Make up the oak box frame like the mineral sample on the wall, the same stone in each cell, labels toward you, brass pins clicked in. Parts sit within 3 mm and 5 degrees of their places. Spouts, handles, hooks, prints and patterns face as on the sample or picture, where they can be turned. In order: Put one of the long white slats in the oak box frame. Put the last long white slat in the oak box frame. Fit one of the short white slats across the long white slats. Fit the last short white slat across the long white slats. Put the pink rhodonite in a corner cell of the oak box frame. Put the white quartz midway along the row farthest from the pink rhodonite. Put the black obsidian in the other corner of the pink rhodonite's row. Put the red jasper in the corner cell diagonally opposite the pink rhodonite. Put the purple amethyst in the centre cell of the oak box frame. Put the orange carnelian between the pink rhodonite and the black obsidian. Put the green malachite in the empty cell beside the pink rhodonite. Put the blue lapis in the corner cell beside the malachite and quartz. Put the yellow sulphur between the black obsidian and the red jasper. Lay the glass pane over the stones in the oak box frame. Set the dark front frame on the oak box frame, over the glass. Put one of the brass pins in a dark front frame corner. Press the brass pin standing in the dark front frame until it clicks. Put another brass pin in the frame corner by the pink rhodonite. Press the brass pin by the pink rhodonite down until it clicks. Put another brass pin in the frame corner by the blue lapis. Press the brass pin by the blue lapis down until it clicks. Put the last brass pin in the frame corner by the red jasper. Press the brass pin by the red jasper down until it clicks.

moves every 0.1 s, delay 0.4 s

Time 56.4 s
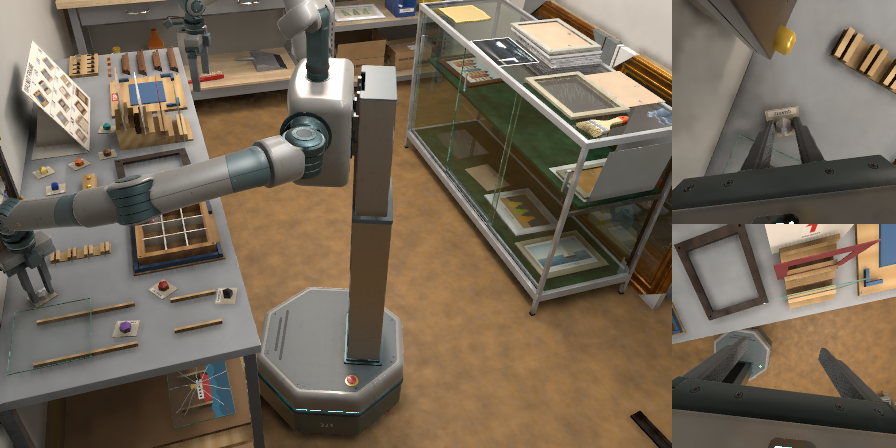C539 R390739739500600500506500600128e460643780 L310798540500600500561500579024e392708527

L501485500
L502470501
L505453503500503500500
L513448508500507500500e507470492
L527459519500518500500
L541477530500528500500
L551493537500535499500
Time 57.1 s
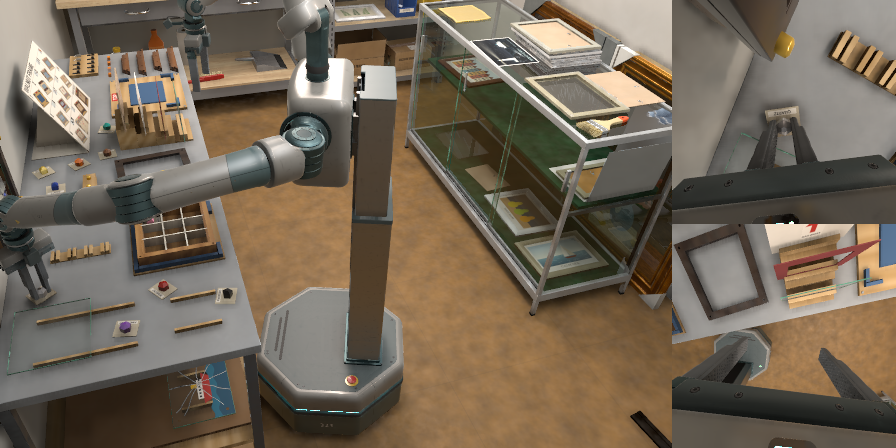C539 R390740739501600500506500600128e460643780 L310794540500600500561500579024e393706527

L554498540500537499500
L555499541500538499500e515492484
L555499542500538499500
L555499542501538499500
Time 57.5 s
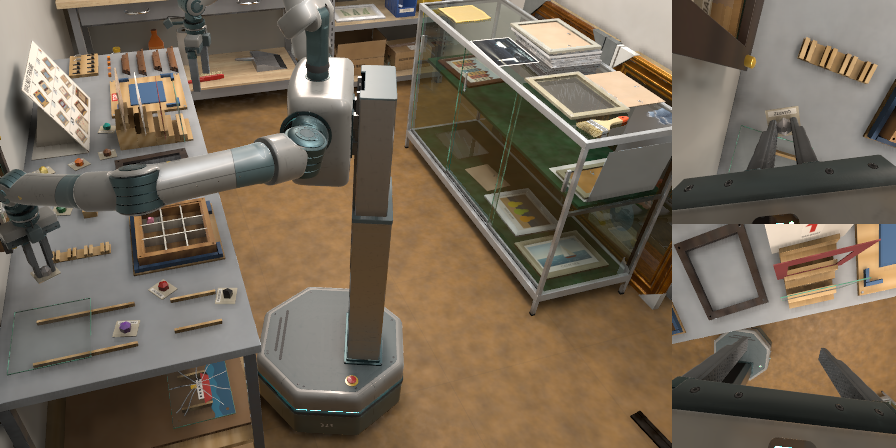C539 R390740739501600500506500600128e460643780 L318780546499600500575501566024e398695520

L555500541501538499500
L554500541501538499500e503497498
L554500541500538499500e499496502
L554500542500538499500e497495504
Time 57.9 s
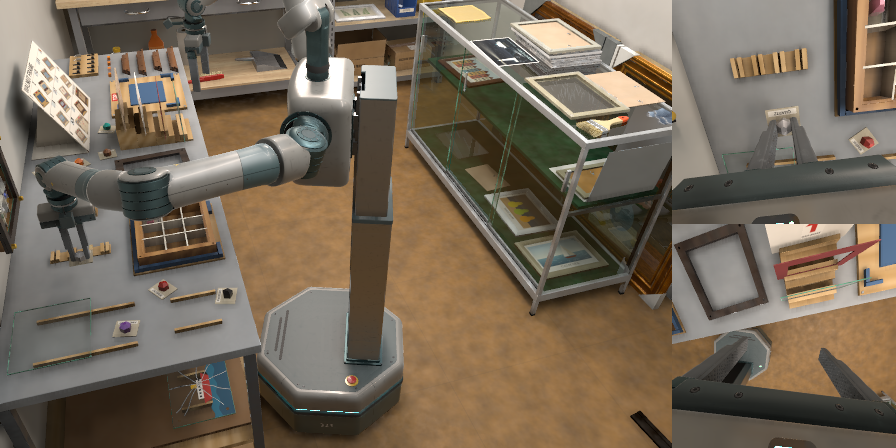C539 R390739739501600500506500600128e459643780 L336780560499600499597501526024e405692513

L555500542500538499500e493497508
L555500541500538499500e491498510
L554499541500538499500e487496516
L554500541500537499500e484497519
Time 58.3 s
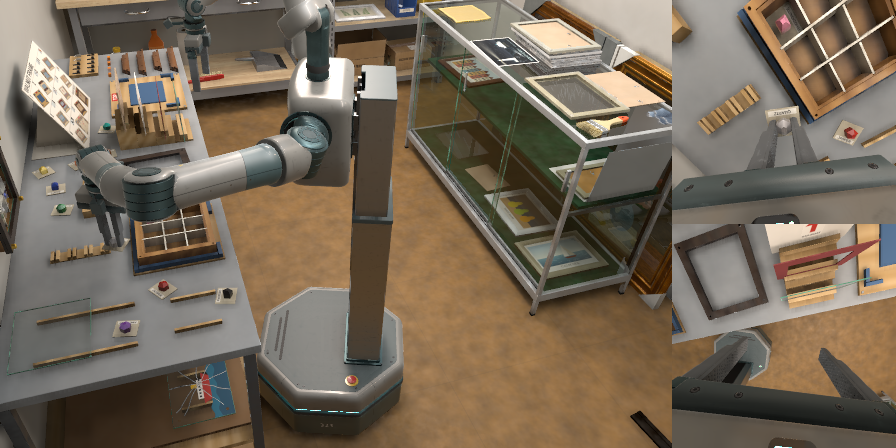C539 R390740739501600500506500600128e459643780 L355780575499600500598501480024e407691510

L554500541501537499500e482495524
L554500540501537499500
L551502538501535499500
L538510527500526499500
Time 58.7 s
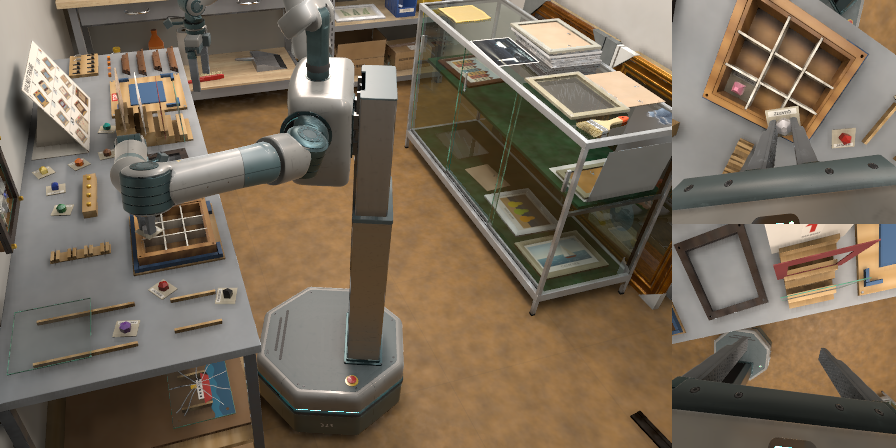C539 R390740739501600500506500600128e459643780 L374780589499600499578500437024e405689514

L523517516500515499500
L510515506500506499500
hold
hold
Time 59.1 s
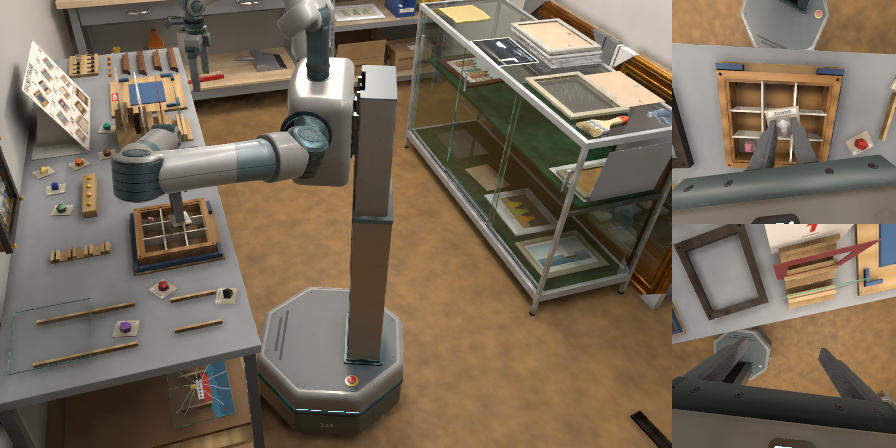C539 R390740739501600500506500600128e459643780 L393780604499600500543500409024e398687523

hold
hold
L501500500
L501502501
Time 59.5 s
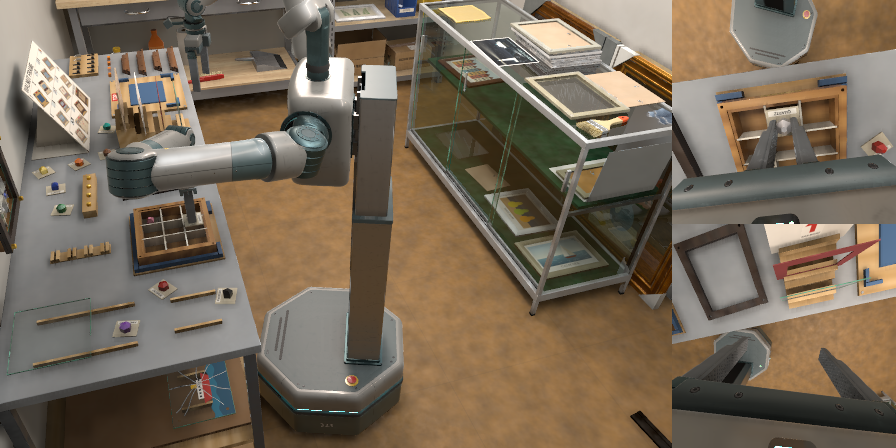C539 R390740739501600500506500600128e459643780 L399785608500600499530499405024e394690528

L501504502
L501505502
L501506501
L501506500
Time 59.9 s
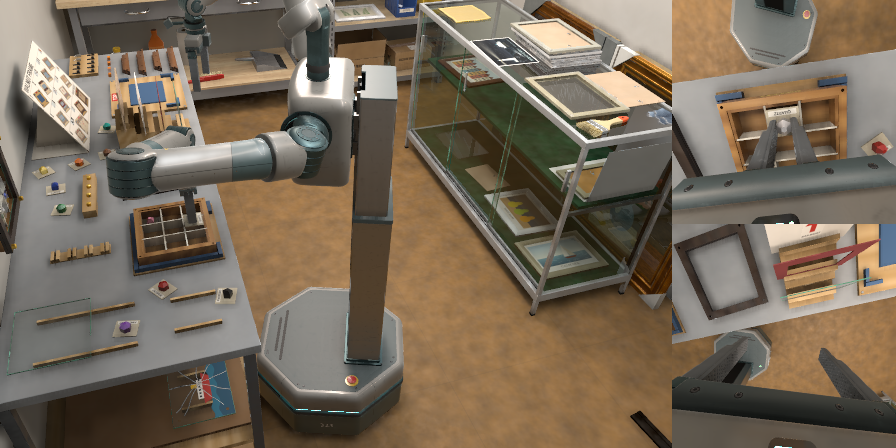C539 R390740739500600500506500600128e459643780 L399785608500600500530500405024e394690528

L501506499
L501506499
L501499499
hold
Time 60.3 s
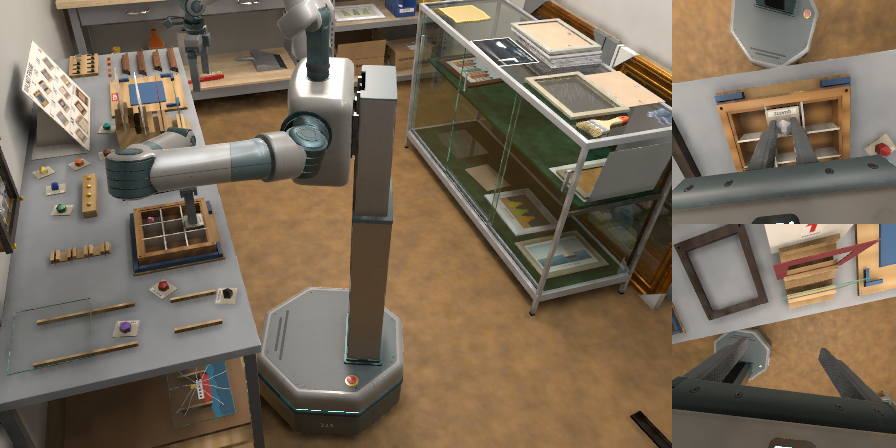C539 R390740739500600500506500600128e459643780 L399787609500600500530500405024e393692529

hold
hold
hold
hold
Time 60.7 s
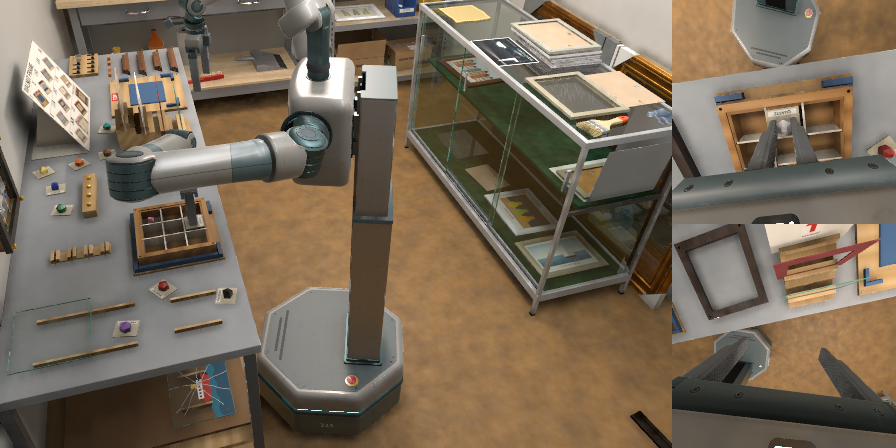C539 R390739739500600500506500600128e459643780 L399788609500600500530501405024e393693528

L502499499
hold
L501500500
L500500500
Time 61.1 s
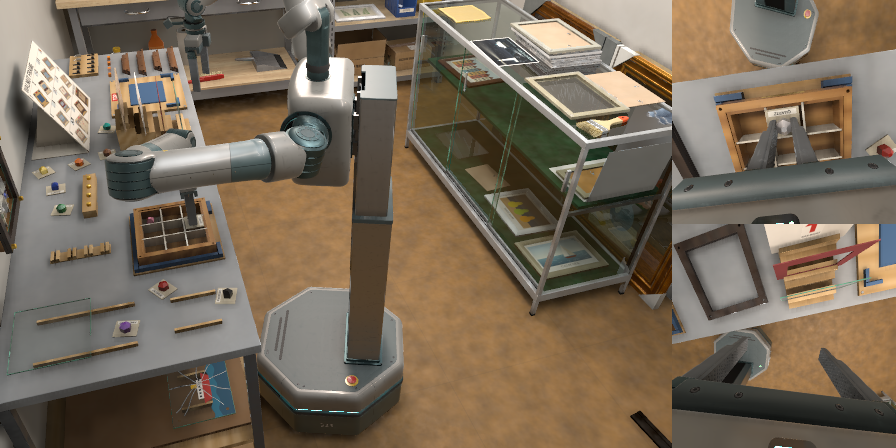C539 R390740739500600500506500600128e459643780 L399788609500600500530500405024e393693529

hold
L499500498
L500500498
L501500498
